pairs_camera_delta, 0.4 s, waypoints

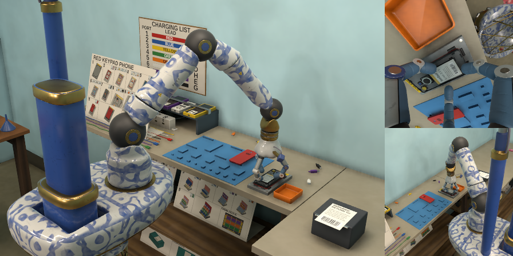R 256 170 1648, -1 92 39, -98 -9 18, 49, tips 0 -32 133, 28 16 133, -28 16 133. Base. Camera 838, 0 -92 -39

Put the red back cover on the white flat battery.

position x=-40 y=-62 z=+112 rotation rx=-0.1 ry=+16.9 rz=+6.8 grip=+35 thumb thumb_x=+0 thumb_y=-18 thumb_z=+14 index index_x=+16 index_y=+9 index_z=+14 middle middle_x=-16 middle_y=+9 middle_z=+14 | base forward=+0 left=+0 turn_left=+0.0
